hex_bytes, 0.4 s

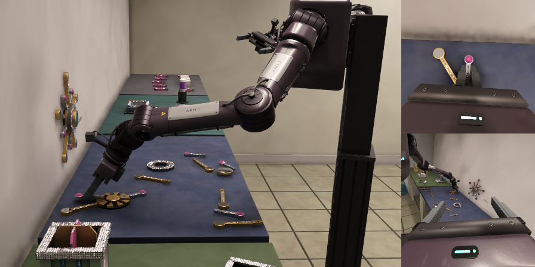R 208 141 1905, -65 7 -75, -71 -39 58, 110. L -298 510 1186, -56 83 0, 0 0 100, 10. Base. Camera 539, 1 27 96, 100 -3 0

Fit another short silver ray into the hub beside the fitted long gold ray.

8007FF7FB8008008000007BD7FC85E800800800FF6800800800
